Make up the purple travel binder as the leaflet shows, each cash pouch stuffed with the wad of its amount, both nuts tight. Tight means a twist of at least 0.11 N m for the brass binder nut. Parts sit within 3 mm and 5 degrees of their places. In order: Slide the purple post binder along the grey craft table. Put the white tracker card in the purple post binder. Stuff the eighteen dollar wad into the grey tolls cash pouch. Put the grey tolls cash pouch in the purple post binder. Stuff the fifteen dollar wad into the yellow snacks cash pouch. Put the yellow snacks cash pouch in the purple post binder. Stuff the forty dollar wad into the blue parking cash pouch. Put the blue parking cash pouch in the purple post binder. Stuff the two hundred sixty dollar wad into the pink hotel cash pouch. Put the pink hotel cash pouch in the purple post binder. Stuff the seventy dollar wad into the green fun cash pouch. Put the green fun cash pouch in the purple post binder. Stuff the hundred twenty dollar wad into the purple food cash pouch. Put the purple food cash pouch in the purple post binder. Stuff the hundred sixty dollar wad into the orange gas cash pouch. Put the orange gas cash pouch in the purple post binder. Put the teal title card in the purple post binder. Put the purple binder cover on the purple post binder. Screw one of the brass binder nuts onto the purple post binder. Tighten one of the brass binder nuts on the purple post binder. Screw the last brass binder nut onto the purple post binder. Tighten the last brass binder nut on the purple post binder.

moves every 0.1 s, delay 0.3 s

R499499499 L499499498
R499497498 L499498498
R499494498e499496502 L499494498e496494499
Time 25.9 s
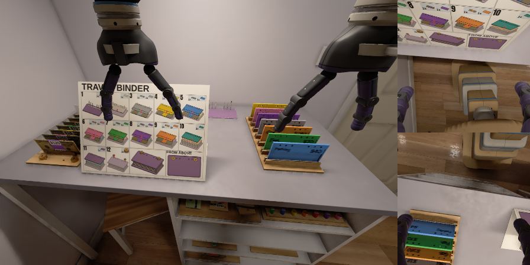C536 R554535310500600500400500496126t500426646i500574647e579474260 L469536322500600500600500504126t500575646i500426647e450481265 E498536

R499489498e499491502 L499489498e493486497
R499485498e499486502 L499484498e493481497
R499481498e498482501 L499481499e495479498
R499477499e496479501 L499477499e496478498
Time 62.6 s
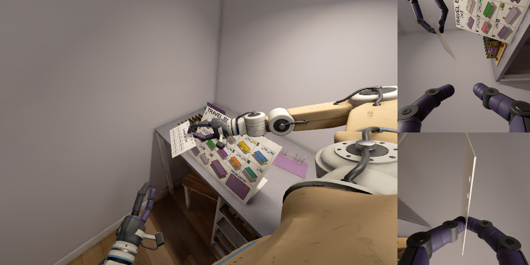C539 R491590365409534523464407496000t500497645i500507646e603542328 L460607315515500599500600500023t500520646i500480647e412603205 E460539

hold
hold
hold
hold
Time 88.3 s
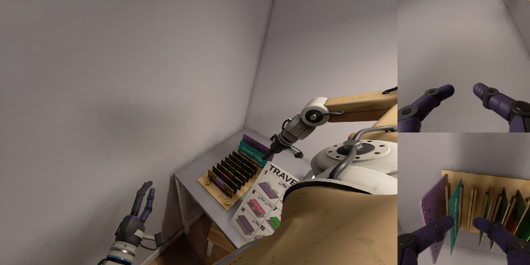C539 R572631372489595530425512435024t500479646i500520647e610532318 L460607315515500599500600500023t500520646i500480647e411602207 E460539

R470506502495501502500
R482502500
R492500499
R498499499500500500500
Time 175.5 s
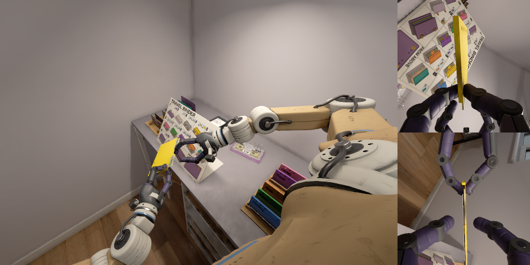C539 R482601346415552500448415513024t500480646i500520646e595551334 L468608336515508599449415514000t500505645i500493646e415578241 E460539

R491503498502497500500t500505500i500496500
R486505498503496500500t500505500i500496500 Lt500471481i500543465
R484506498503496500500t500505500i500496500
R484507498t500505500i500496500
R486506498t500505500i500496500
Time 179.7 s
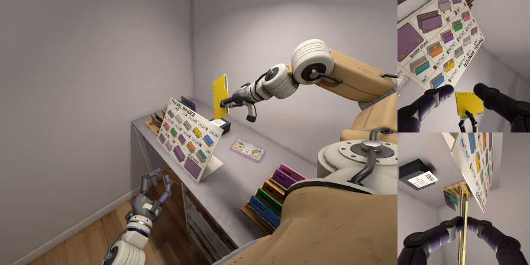C539 R530573389463563568408483465000t500494645i500507646e606534323 L467607327515506599429431515024t500521646i500480646e410584233 E460539

R541544526511508476500 L495500489496498450500e502517481
R537549521509508474500 L496499489495499450500
R535553516506508473500 L495499490495499450500
R532556510504508471500 L495499490494499450500
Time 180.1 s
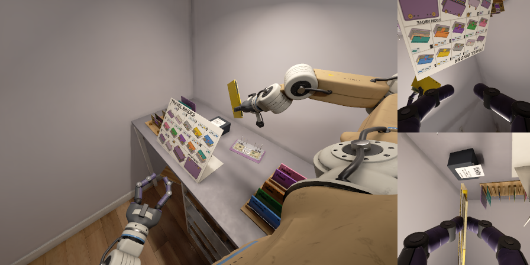C539 R549588402490557581405519475000t500494645i500507646e606535324 L465608324515502599402491515024t500521646i500480646e410591226 E460539

R529558505503509468500 L495499489494500450500
R526557500501509466500 L495499489493500450500e500509483
R522554495498508466500 L496499490493500450500e501508485
R518551489496507466500 L496499490493500452500e502508485
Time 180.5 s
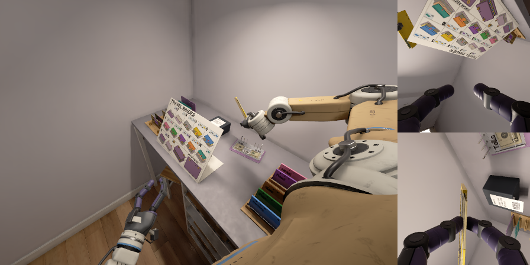C539 R563611408521550584419557487000t500494645i500507646e599546331 L463607320514500599421560512024t500521646i500480646e410597217 E460539

R515545485496507466500 L496499490494500457500e502507485
R512539482495506467500 L496498492496500465500
R509533480494505470500 L498498494497500476500
R507525482494504476500 L499499496498500487500
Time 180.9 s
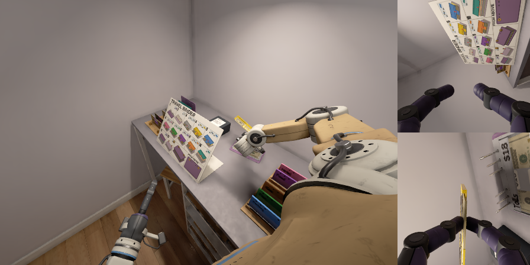C539 R572631406550535579453588491000t500494645i500507646e585564337 L461608316514500599477597503024t500521646i500480646e411600210 E460539

R505516487495503483500 L500499498500500495500
R502508492497502491500
R500502495499501496500
R500499497
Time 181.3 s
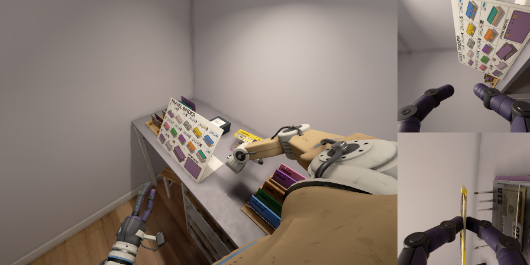C539 R576642400565521573485598485000t500494645i500507646e573577336 L460608315514500599500600500024t500521646i500480646e411602207 E460539

hold
hold
hold
R499501498500499502500
R498503498500498503500
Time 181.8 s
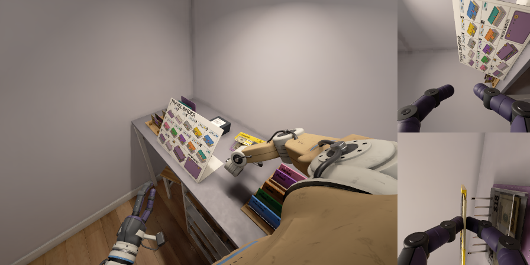C539 R576643399566520573488598484000t500494645i500507646e571579335 L461608315514499599500600501024t500521646i500480646e412602207 E460539

R498504499500498503500
R499504499499499503500
R499503499
R500503498
R500504498t500529481i500458465
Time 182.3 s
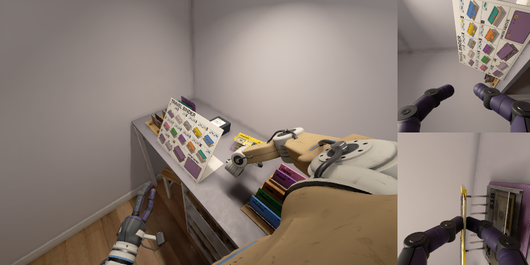C539 R575645399563522574485597483000t500494645i500507646e571578335 L461608315514499599500600501024t500521646i500480646e412602207 E460539

R500506498499500501500
R500509499497500502500
R500511499495500504500
R500509499492500506500
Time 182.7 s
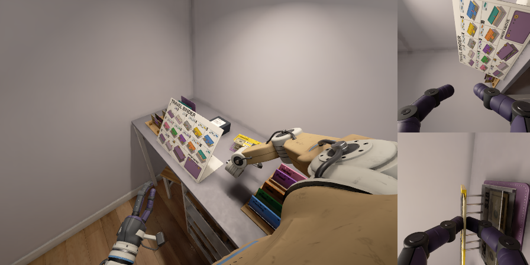C539 R575648399563524574484597483000t500494645i500506646e570579335 L461608315514499599500600501024t500521646i500480646e412602207 E460539

R501507499489500509500
R501506499486500510500
R501506499485499511500
R500505499486499511500
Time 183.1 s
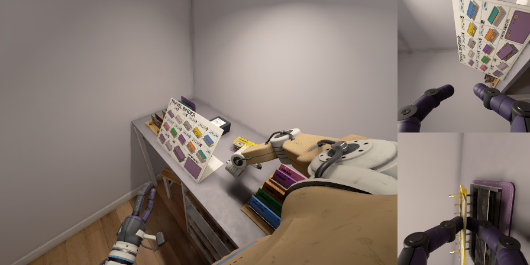C539 R576653399561535571478594474000t500494645i500506646e572578335 L461608315514499599500600501024t500521646i500480646e412602207 E460539

R500504499487500510500
R500504500490500507500
R500502500494500505500t500527483i500456463
hold
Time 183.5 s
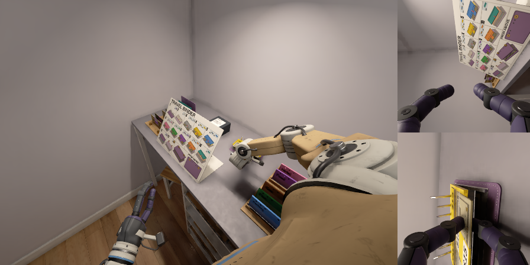C539 R576657399554556563465583456000t500495644i500507646e577574336 L460608315514499599500600501024t500521646i500480646e412602207 E460539

hold
R501498499499500500500t500520489i500463474
R502497500t500507497i500486493
R502495501t500499500i500501500
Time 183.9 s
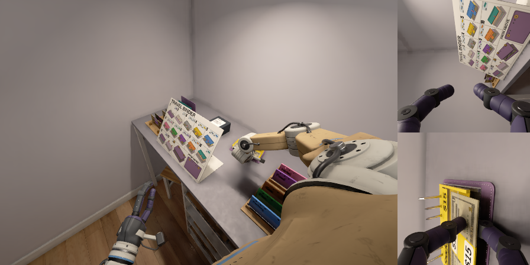C539 R575658400551564558460577450000t500496644i500508647e578573336 L460608316514499599500600501024t500521646i500480646e412602207 E460539

R502495501t500497500i500502500
R502495500t500495500i500503499
R501495499t500487501i500508498
R497496495t500487502i500509499
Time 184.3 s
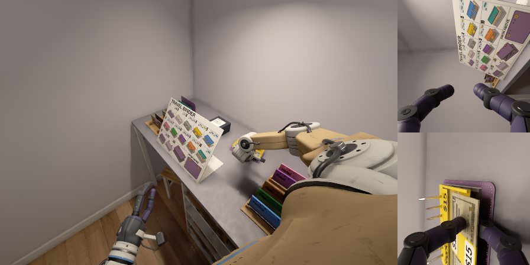C539 R576657400551564558460577450000t500495644i500511648e579572336 L460608316514499599500600501024t500521646i500480646e412602207 E460539

R493496490t500492502i500505500e496500502
R489496486500500501500t500498501i500501500
R487496486498500502500
R485496493495499505500
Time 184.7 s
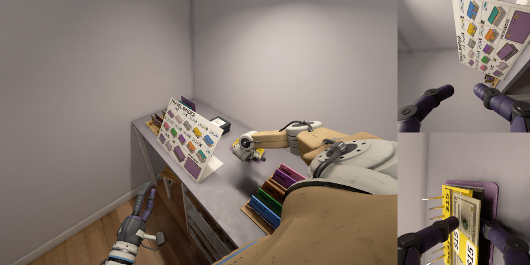C539 R576657399551564557460577450020t500482645i500519646e579572336 L460608315514499599500600501024t500521646i500480646e411602207 E460539

R483496503492497508500i500499500
R483495509490497509500
R484496509489497509500
R487496506491497508500
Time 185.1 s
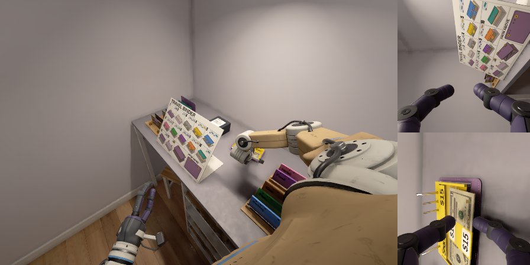C539 R570656396546569555457572445021t500481646i500519647e579571337 L460608315514499599500600501024t500521646i500480646e412602207 E460539

R492496503495498505500
hold
hold
hold
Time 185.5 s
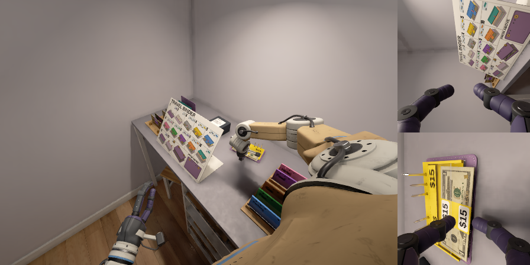C539 R564655399536581547452559435020t500481646i500518647e578568338 L460608315514499599500600501024t500521646i500480646e412602207 E460539

R499500498500500501500t500505500i500495500
R499502498499499501500
R499505497498499501500t500505500i500495500
R498506496498499502500t500505500i500495500
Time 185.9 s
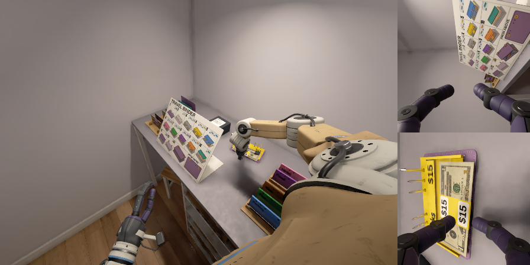C539 R563655400534582546451557434018t500482646i500518647e578568339 L460608315514499599500600501024t500521646i500480646e411602207 E460539

R498505496t500505500i500495500
R500503497499500501500t500505500i500495500
R502501500499500501500t500505500i500495500
R503498504t500505500i500495500
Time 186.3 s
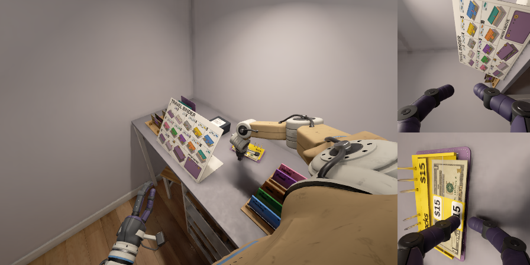C539 R562658399532584544451555432005t500489646i500511647e577569338 L460608315514499599500600501024t500521646i500480646e411602207 E460539

R505497506t500504499i500494498
R506498506t500514493i500479489
R506498506t500525485i500464476
R504498505t500531478i500456465
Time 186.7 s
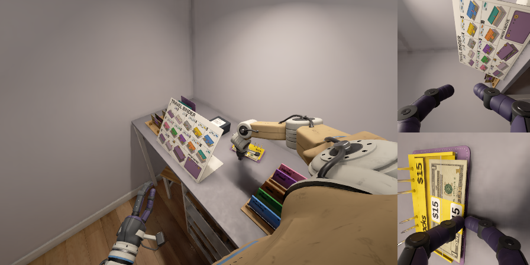C539 R563659401531585543451553431000t500494647i500508647e577569339 L460608315514499599500600501024t500521646i500480646e411602207 E460539

Ri500457465
R501498499
hold
hold
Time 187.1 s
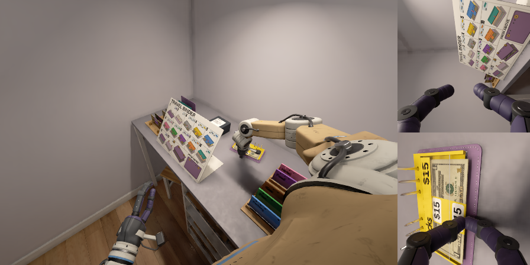C539 R565659403531585543450553432000t500496645i500506646e577569339 L460608315514499599500600501024t500521646i500480646e411602207 E460539

R500497499
R500496500
R502496502
R504497503
R504497503
R503497503
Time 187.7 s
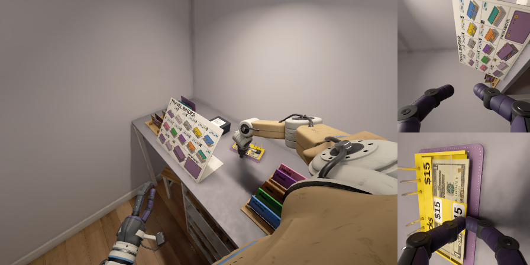C539 R565659404531584544451554431000t500496645i500506646e577569339 L460608315514499599500600501024t500521646i500480646e411602207 E460539

hold
hold
hold
R498494496t500526482i500461470
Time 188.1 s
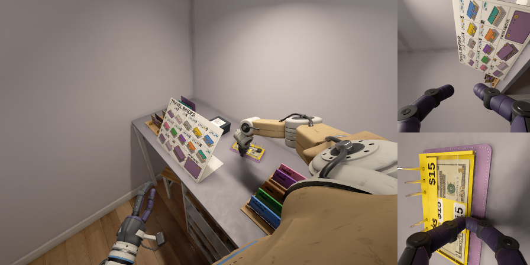C539 R567658406531584543451554432000t500496645i500506646e576568339 L460608315514499599500600501024t500521646i500480646e411602207 E460539

R497487495501499501500t500510492i500479486
R499478500503498505500t500490500i500504498
R502469506505496510500t500484501i500514500
R502455506503499518500i500515502
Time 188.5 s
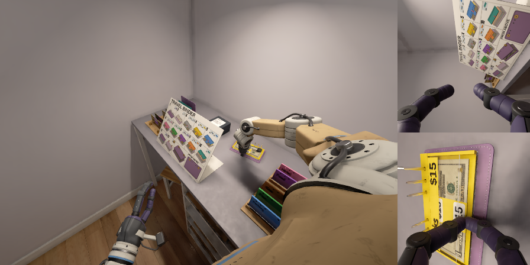C539 R566657405531584544451554432000t500496645i500506646e578567339 L460608315514499599500600501024t500521646i500480646e411602207 E460539

R500443502500504523500
R496441500497509524500
R493449500495512521500
R493464501495510515500
